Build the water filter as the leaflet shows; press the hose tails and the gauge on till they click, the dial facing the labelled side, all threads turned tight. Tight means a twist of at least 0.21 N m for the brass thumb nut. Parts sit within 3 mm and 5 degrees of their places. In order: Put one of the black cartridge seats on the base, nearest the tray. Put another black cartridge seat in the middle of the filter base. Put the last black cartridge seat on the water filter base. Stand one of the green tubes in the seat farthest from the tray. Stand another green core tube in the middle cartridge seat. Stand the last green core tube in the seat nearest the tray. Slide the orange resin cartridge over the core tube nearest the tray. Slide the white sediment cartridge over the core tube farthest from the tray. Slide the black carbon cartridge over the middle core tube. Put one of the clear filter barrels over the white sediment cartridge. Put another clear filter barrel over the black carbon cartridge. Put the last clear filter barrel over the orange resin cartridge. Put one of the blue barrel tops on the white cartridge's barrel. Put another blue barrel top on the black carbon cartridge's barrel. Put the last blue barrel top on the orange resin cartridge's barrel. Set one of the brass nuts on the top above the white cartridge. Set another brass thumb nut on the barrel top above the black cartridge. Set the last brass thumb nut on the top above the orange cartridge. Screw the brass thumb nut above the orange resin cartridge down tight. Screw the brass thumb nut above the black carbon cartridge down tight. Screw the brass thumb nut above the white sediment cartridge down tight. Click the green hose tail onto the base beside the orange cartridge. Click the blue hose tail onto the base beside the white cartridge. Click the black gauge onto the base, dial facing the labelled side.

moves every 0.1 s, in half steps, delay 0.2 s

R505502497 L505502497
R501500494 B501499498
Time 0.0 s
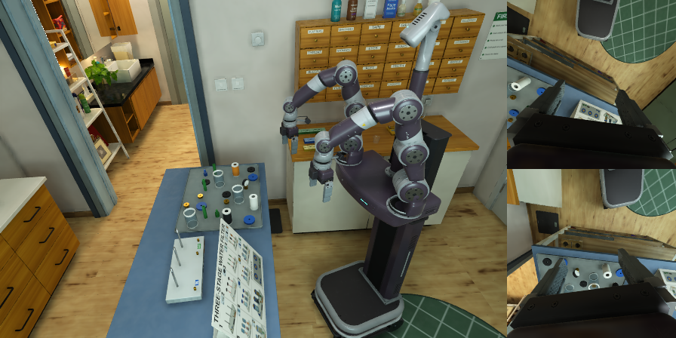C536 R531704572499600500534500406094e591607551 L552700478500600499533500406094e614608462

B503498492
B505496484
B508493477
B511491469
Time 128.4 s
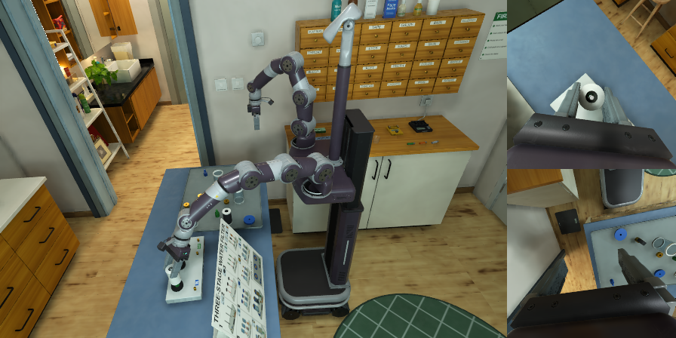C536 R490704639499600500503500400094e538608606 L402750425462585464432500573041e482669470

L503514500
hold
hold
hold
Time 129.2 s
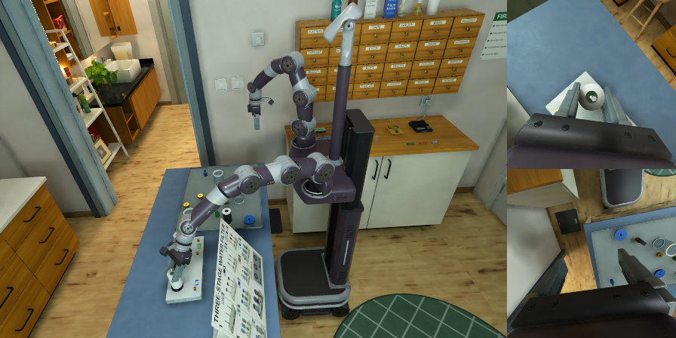C536 R490704639500600500503500400094e538608606 L402752425462585464432500573041e482671470

hold
hold
hold
L504504502
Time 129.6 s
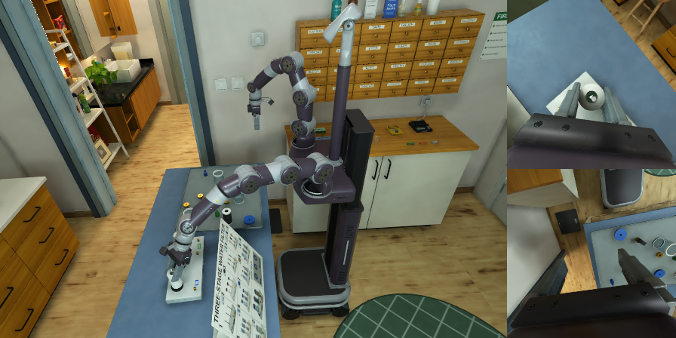C536 R490704639499600500503500400094e538608606 L402752425462585464432500573041e482670470

L504510502
L504508502
hold
hold
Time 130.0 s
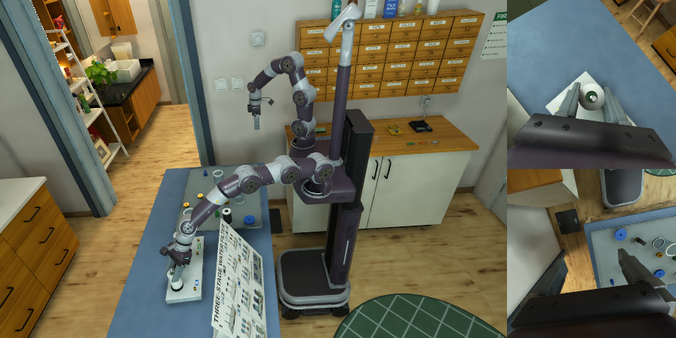C536 R490704640499600500503500400094e538608606 L402752425461585464432500573041e482671470

hold
L502502499
L500500500
L502500499
L505500497
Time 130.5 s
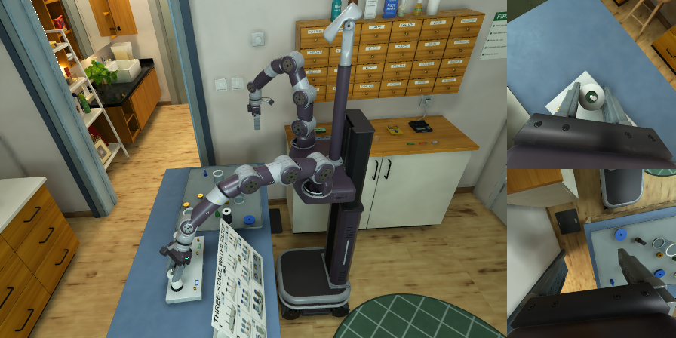C536 R490704639500600500503500400094e538608606 L402752425462585464432500573041e482671470

L508500497
L508500501
L508500504
L506500505
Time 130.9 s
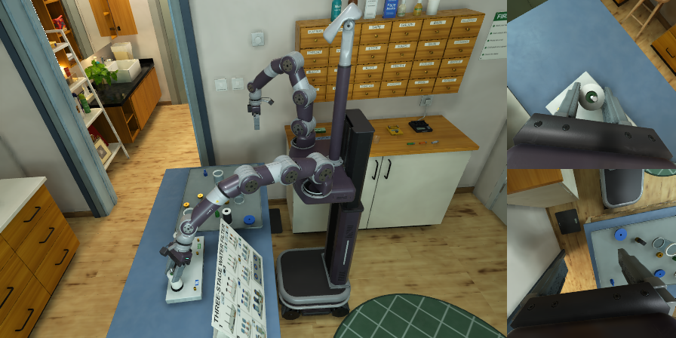C536 R490704639500600500503500400094e538608606 L403752425461585464432499573041e482670470

L501498504
L498498504
L496496501
L498496497
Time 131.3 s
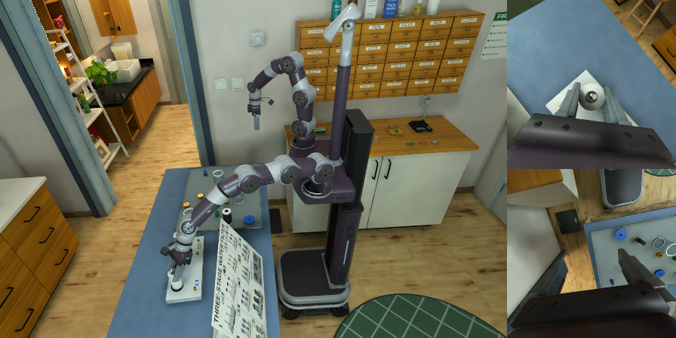C536 R490704639499600500503500400094e538608606 L403753426462585464432500573041e482671471

hold
L505498497
hold
L504498502
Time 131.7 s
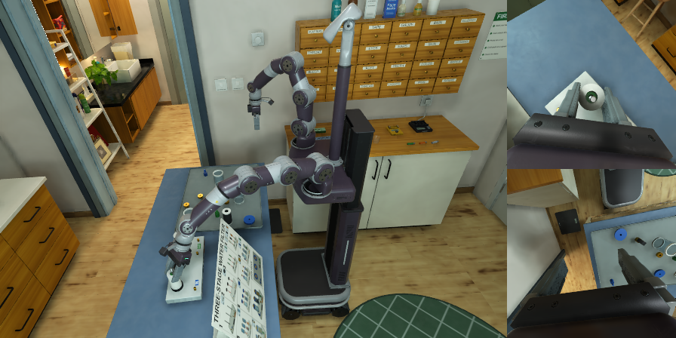C536 R490704639500600500503500400094e538608606 L402753425462585464432500573041e482671470

L504500502
L502502503
hold
hold
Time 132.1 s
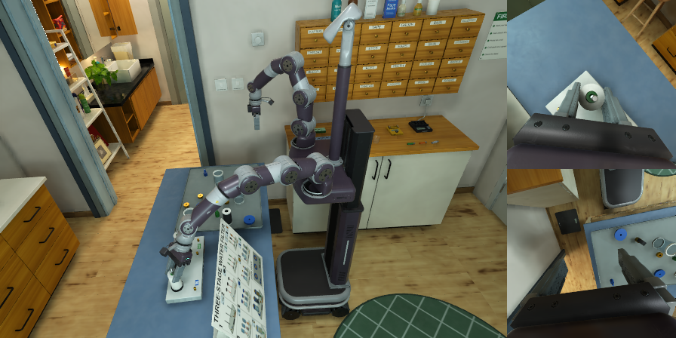C536 R490704639499600500503500400094e538608606 L403753425462585464432500573041e482671470

hold
L503498500500500500510
L503498500500500500509
hold
hold
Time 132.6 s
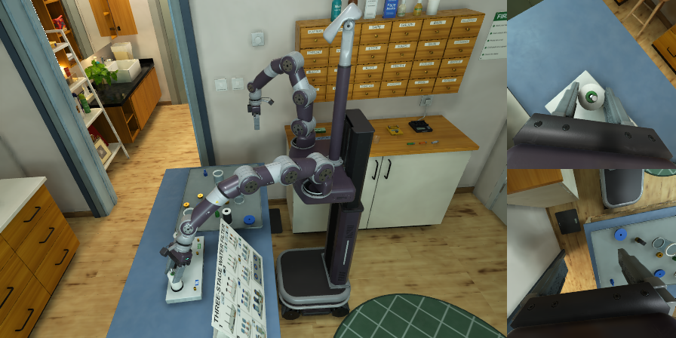C536 R490704639499600500503500400094e538608606 L403754425462585464432500573050e482671470

L504486502
L506464508
L513450522500502500500
L524450544
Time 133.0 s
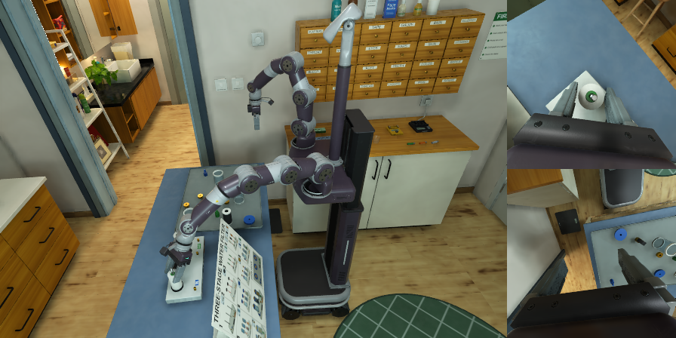C536 R490704639500600500503500400094e538608606 L403750426462585464432500573050e482668471

L534452562500504500500
L542450576
L545452583502504499500
L544454586500504497500
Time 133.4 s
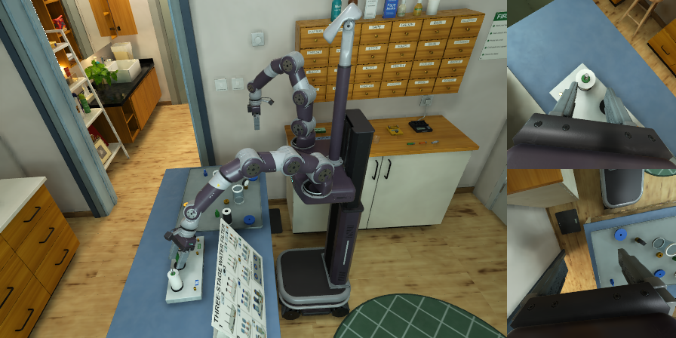C536 R490704639500600500503500400094e538608606 L410738440460585465434500575050e486651478

L546460588500506497500
L547468589502508499500
L550478590502508499500
L549486593500510497500
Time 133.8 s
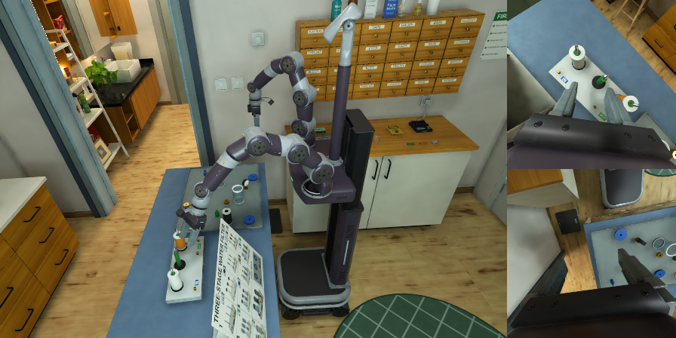C536 R490704640500600500503500400094e538608606 L418731457458585467437500578050e494637488

L550492594500512497500
L549498593502512499500
L549502596502512499500
Re500502500 L549502596502514499500e527480542
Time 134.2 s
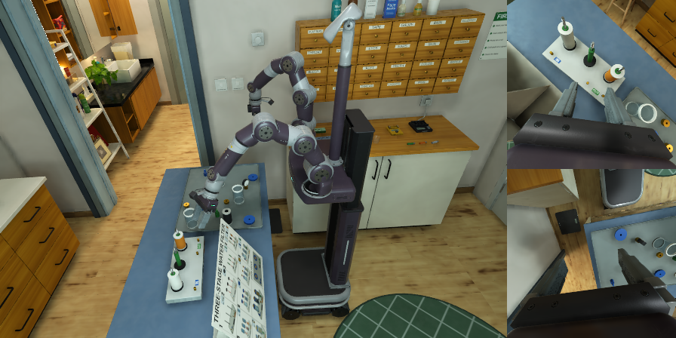C536 R490704640500600500503500400094e538608606 L428729477456585470444500583050e502630498

L550502594502514499500
L549502593502514499500
L546506592502514499500
L546514588502512499500
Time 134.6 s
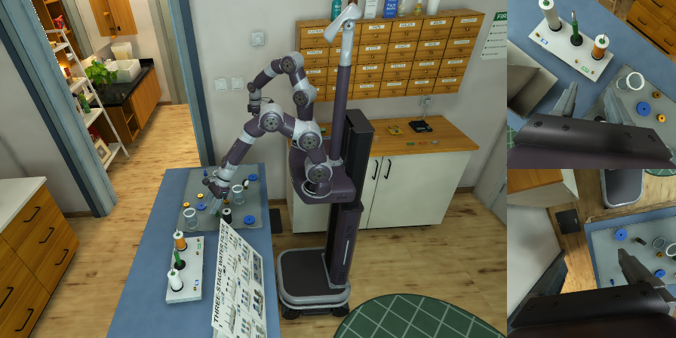C536 R490704640500600500503500400094e538609606 L438729498453585475452500588050e509626507

L540530577502510499500
L531550561502510499500
L523566543
L512572523500504500500
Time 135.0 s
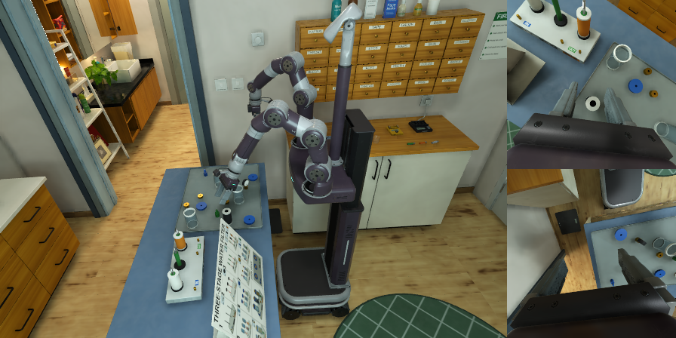C536 R490704640500600500503500400094e538609606 L446735514452585479460500591050e513629515

L505564511
L504546502
L504528499
L502510499
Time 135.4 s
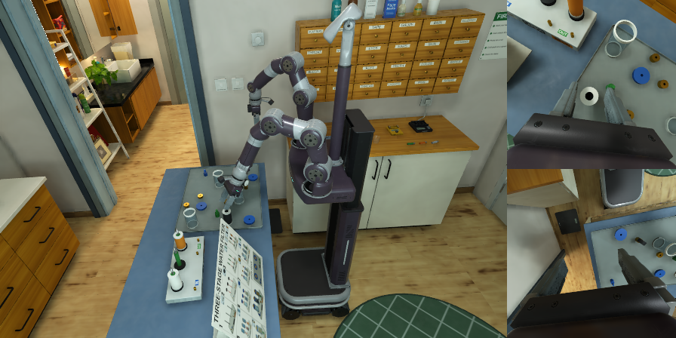C536 R490705640500600500503500400094e538609606 L448750518452585479461501592050e509639518

hold
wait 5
L502500496
hold
hold
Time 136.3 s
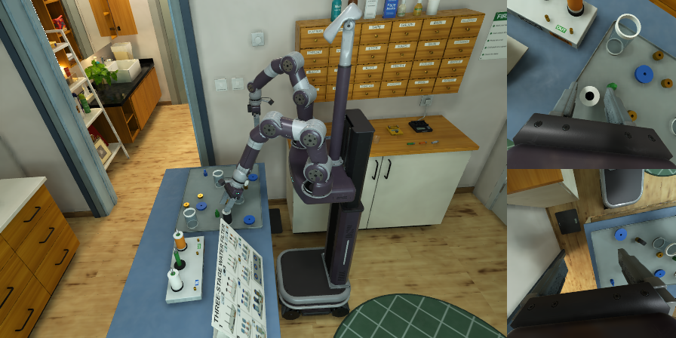C536 R490704640499600500503500400094e538609606 L448750518452585479461500592050e509641518

hold
L502512499
L502528499
L502538499
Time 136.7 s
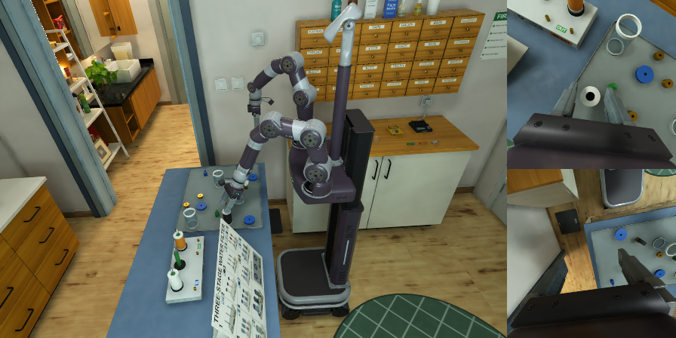C536 R490704640499600500503500400094e538609606 L448752518452585479461500592050e509642518

L502540499
L502534499
L503524498
L503510498
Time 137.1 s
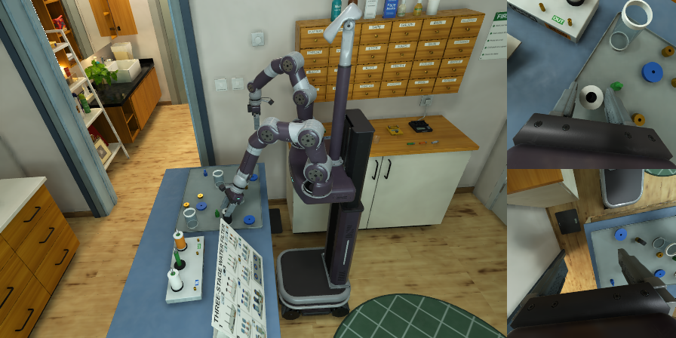C536 R490704640499600500503500400094e538609606 L448760518452585479461501592050e506649519

hold
hold
L502498499500500500493
hold
L502498499500500500493
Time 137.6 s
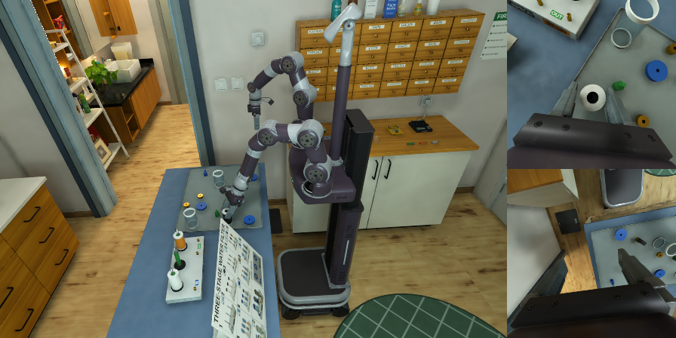C536 R490704640499600500503500400094e538609606 L448762517452585479461500592050e506650519

hold
L503500500500500500493
hold
hold
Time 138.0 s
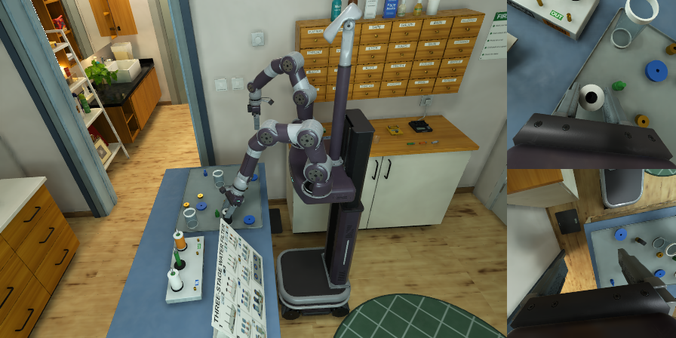C536 R490704640500600500503500400094e538609606 L448762517452585479461501592042e506650519

hold
L500476493
L494456485
L480448468501496502500
